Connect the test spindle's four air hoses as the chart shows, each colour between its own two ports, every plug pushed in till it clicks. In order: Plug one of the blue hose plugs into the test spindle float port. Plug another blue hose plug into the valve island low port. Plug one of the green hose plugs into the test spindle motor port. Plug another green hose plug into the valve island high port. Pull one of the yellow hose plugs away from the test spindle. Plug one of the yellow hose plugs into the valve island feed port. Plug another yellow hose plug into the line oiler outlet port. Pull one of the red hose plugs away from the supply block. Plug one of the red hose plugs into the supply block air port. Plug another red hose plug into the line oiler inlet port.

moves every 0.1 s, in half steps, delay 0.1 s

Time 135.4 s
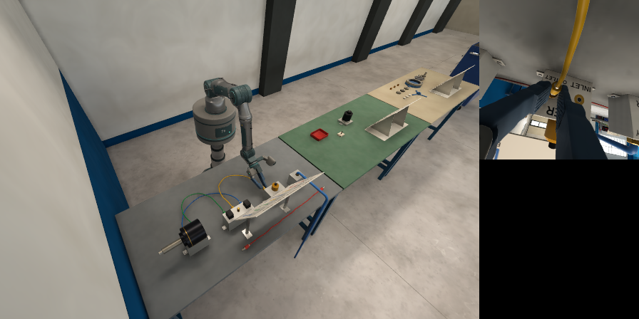C546 R546786464546564438580500560015e502654529

hold
R509496492
R514496485
R515496484
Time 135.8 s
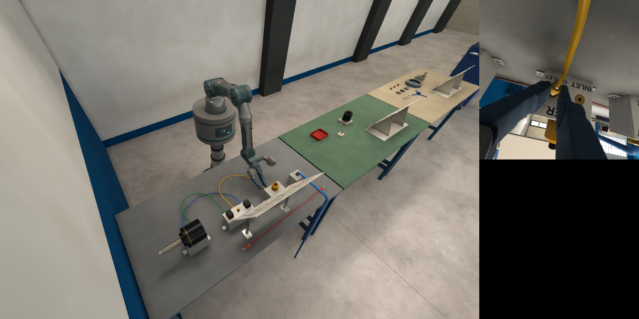C546 R547786463546564438580500560015e502654529

R514494485
R515494484
R516494482
R515494483
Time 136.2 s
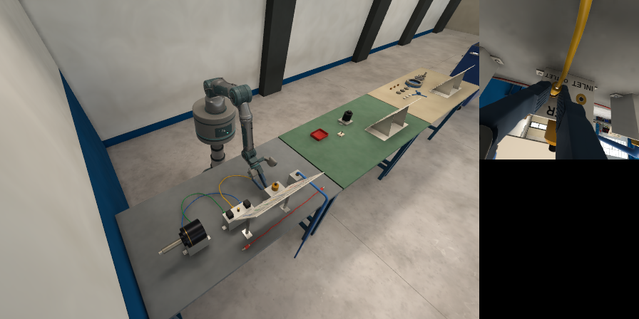C546 R548786462545565439580500560015e503654529

R514492485
hold
R512492487
R508494493
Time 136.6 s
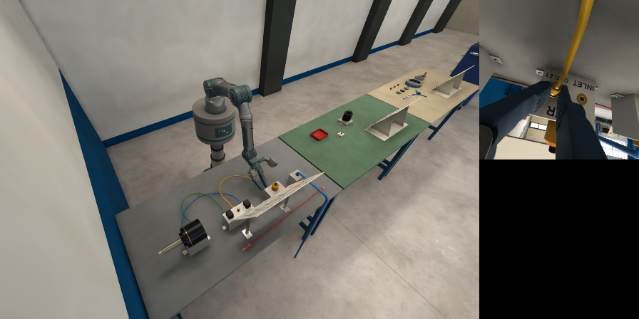C546 R548786462545565439580500560015e503654529

R503494500
R498496506
R494496511
hold
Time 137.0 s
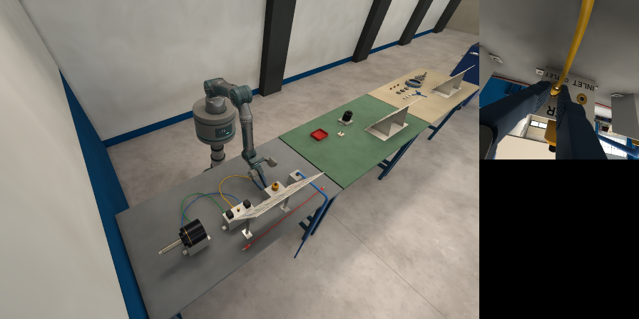C546 R548786462546563438580500560015e502654529

hold
R498498506500498500513
R500496503500498500519
R497490510
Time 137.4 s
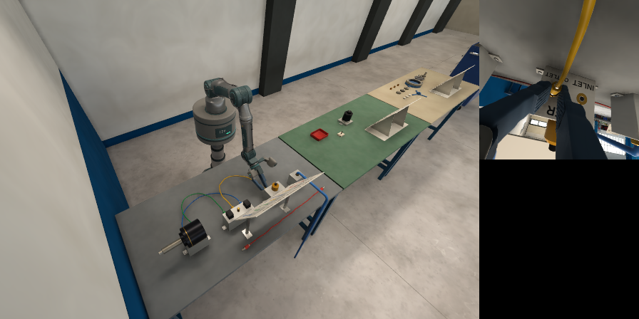C546 R548786462547563438579500561016e502655529

R491478521
R485462536
R486450547502502501500
R491446554514504501500
